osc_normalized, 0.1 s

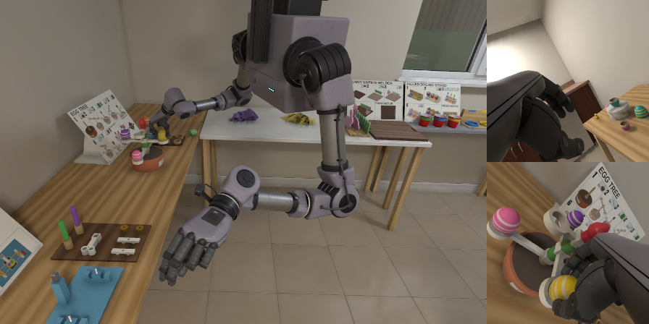R 347 -502 175, -15 -18 -97, 79 -61 -2, 36, tips 15 21 124, 23 71 125, 5 73 126, -12 42 57, -28 40 52. L 452 421 295, 55 33 -77, -52 -59 -62, 41, tips 15 -19 124, 23 -75 126, 5 -74 125, -11 -40 66, -27 -38 59. Base. Camera 494 799 733, -36 -80 -48, -92 39 4

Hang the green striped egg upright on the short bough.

[-0.005, 0.000, -0.004, -0.014, -0.002, 0.005, 0.56, 0.000, 0.000, 0.000, 0.000, 0.000, 0.000, 0.000, 0.000, 0.000, 0.000, 0.000, 0.000, 0.000, 0.000, 0.000, 0.000, 0.000, 0.000, 0.000, 0.000, 0.000, 0.15, 0.000, 0.000, 0.000, 0.000, 0.000, 0.000, 0.000, 0.000, 0.000, 0.000, 0.000, 0.000, 0.000, 0.000, 0.000, 0.000, 0.000, 0.000]
